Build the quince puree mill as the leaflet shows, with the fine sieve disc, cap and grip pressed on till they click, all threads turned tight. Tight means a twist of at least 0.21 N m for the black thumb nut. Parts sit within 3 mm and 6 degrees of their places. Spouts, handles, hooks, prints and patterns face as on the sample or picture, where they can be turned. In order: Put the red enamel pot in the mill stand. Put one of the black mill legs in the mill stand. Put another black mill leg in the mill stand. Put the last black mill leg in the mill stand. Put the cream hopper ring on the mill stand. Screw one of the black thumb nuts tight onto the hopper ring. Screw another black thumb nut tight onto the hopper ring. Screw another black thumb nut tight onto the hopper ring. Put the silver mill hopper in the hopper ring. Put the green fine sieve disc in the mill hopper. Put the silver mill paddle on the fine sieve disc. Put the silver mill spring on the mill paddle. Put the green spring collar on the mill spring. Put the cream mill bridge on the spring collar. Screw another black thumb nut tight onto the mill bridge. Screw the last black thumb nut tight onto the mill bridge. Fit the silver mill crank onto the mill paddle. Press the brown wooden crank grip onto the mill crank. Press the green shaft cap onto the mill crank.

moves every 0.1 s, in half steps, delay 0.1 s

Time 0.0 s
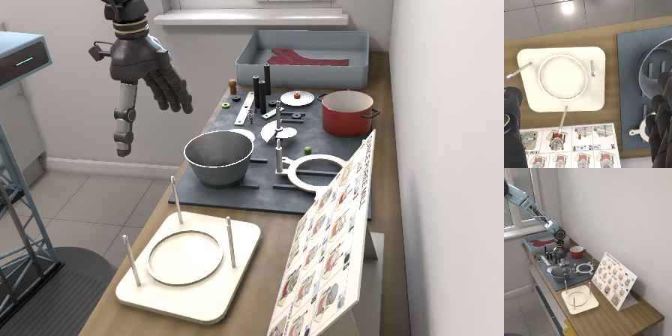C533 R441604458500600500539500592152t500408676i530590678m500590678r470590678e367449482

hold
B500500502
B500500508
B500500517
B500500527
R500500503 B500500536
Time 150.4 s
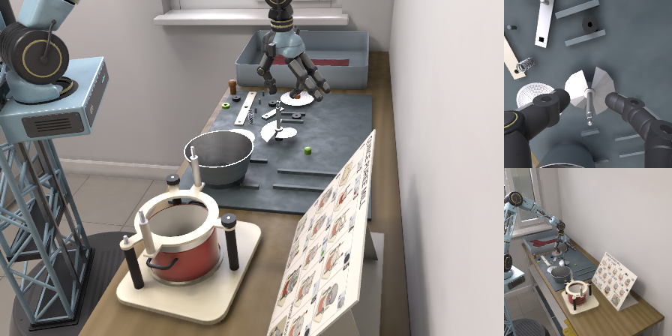C533 R514639564499600500587501451042t500466676i530623659m500532678r470625657e425497582

R546574568502468499500
R539570557502472499500
R531560545502478499500
R519542528502486499500
R509530513502494499500
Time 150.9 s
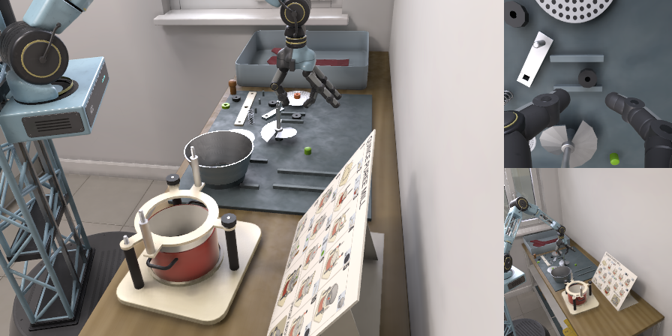C533 R523656579499600499597501475042t500466676i530623659m500532678r470625657e436511588

R501516502
hold
hold
hold
R500506500e499504508
R498516501
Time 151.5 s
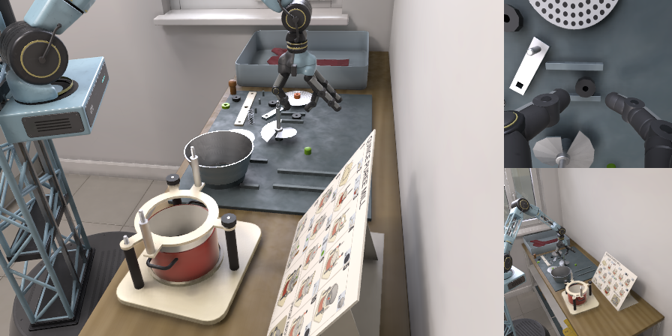C533 R524659580500600500597500476042t500466676i530623659m500532678r470625657e439513588

R496528501499498498500
R496532501t500502500i500502498m500498500
R497528500t500505500m500495500
R500522500
Rt500505500m500495500
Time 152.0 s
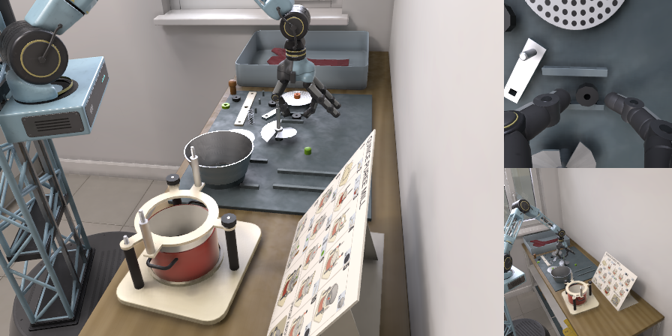C533 R523666580500600499597500477039t500467676i530622659m500530678r470625657e441516590

R500502500t500505500m500495500
Rt500505500m500495500
Rt500505500m500495500
Rt500505500m500495500
Rt500502499m500496499
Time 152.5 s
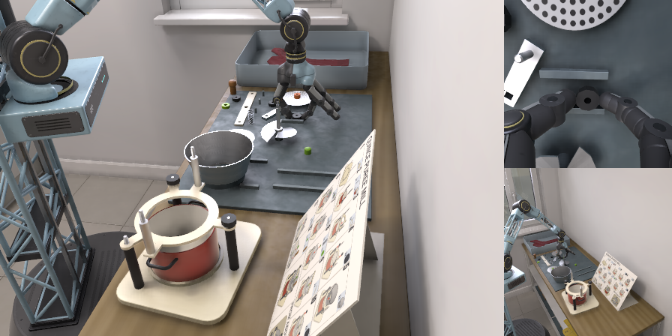C533 R523667580500600500597500477026t500474676i530622659m500523678r470625657e441517590

Rt500506498i500500499m500490496r500497502
Rt500510496i500496503m500483493r500493506
Rt500511496i500493506m500482493r500492507
Rt500512496i500493505r500492506
R500498500i500495504r500492506
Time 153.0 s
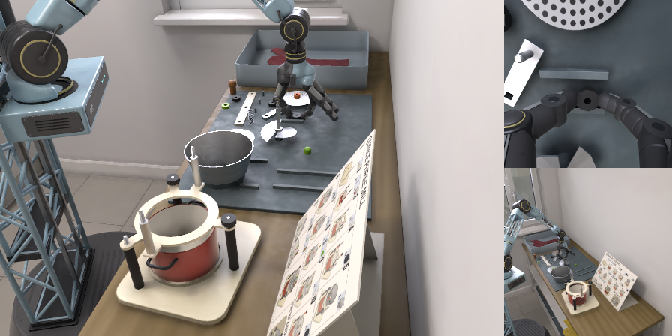C533 R523667580500600500597500477022t500475676i530615665m500521678r470619662e441517590

R500488500i500495503r500492506
R499476498i500494504r500492505
R495454491500502500500r500492505
R489436481500504500500i500495503r500496503
R479420463500506500500r500495503
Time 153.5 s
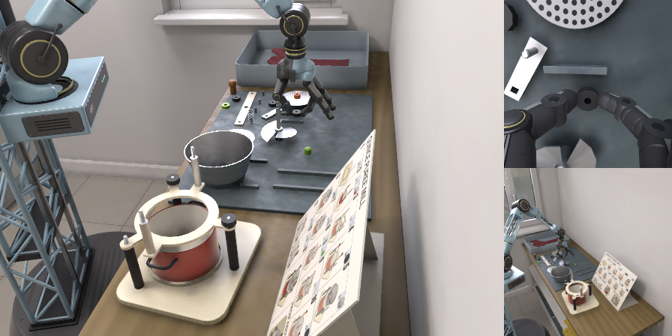C533 R523662579500600500597500476022t500476676i530607671m500521678r470607671e439514589

R467414444500510500500
R462412432501512502500i500497501r500501499e450436467
R461414431501512502500
R464422434498512501500i500497502
R465432435498512501500i500495502
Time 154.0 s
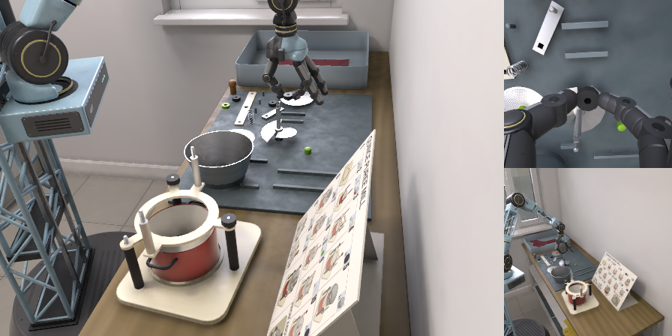C533 R515641566501600501595499468022t500476676i530602673m500521678r470601675e427498581

R461450428498512501500
R456468419500514503500i500498501
R450476409500516503500i500497501
R447476403498518501500
R445476400498518501500e471472464
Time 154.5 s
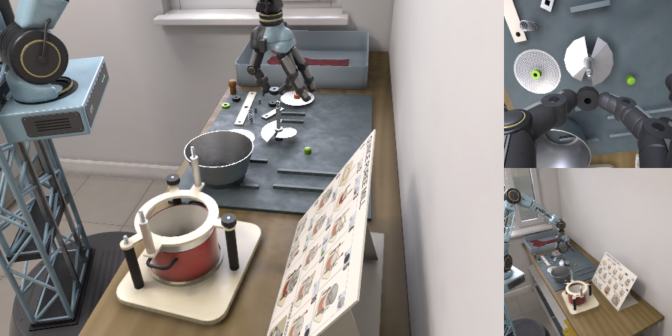C533 R504629546500600500590500457022t500476676i530598675m500521678r470603674e417487571

R443476398498518501500e471474464
R445476400500518500500e472474461
R445474400500518500500
R445474400498518501500
R445476400498518501500
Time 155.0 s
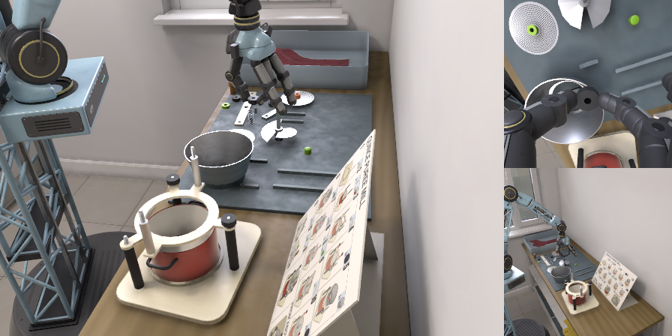C533 R490622520501600501582499443022t500476676i530594676m500521678r470603674e410479560

R443476398498518501500
R443474398498518501500
R443476398498518501500
R446476401498518501500
R445476400498518501500e491494471
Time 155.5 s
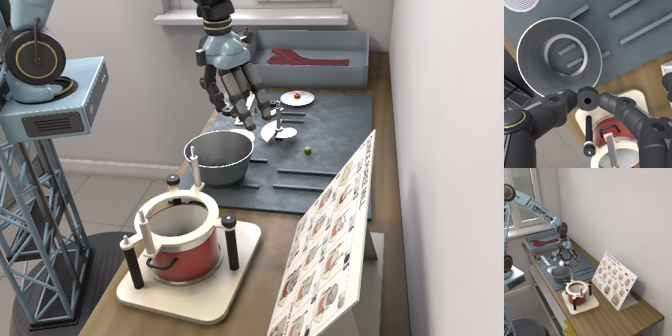C533 R475616494501600500571500430022t500476676i530594676m500521678r470603674e403474549

R445476400500518503500e495496473
R445476400500518503500e496498471
R446478398498518501500e501498470
R446484401498518501500e509502471
R446492401498518501500e521506469
